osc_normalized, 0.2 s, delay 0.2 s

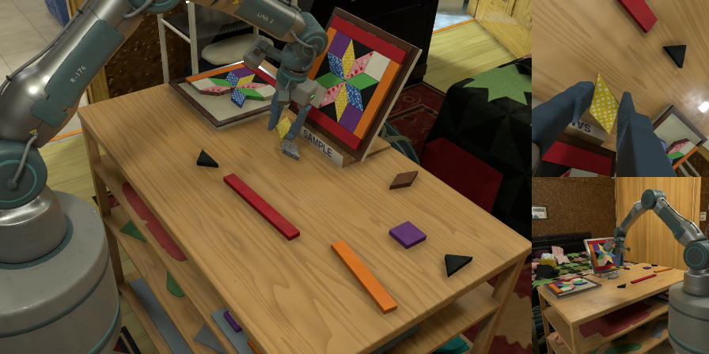R 621 -124 102, -6 25 -97, -17 95 26, 38. Base. Camera -279 -870 840, 60 52 -61, 66 -75 2

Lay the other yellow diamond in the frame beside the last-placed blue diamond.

[0.109, 0.327, 0.001, 0.001, -0.002, -0.119, 0.25, 0.000, 0.000, 0.000]
